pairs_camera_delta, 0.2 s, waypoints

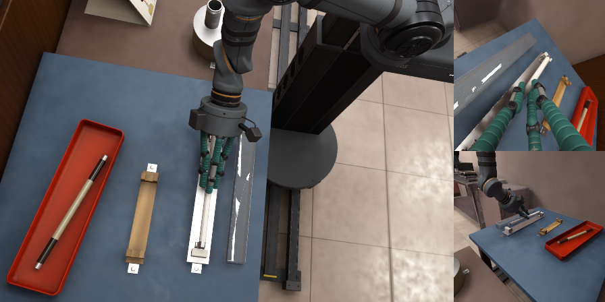R -40 77 873, -18 90 39, 5 41 -91, 18. Camera 1754, 16 -33 -93

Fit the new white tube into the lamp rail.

position x=-1 y=+4 z=+5 rotation rx=+0.1 ry=+0.0 rz=+0.1 grip=-5
